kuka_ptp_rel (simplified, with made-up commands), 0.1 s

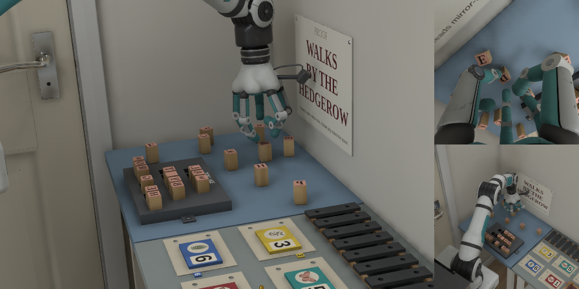R joints -17 55 70 -6 58 -153, 696 171 62, -2 -10 -100, -99 13 0, 28, tips 0 -28 146, 26 -9 108, 11 15 147, -11 15 147, -26 -8 108. Torso joints 670. Camera 107 -1126 559, 33 88 -34, 93 -37 -6

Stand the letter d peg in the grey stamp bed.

PTP_REL {A1 0.00, A2 0.42, A3 0.02, A4 -0.06, A5 -0.50, A6 -0.43}
GRIP(27.5)
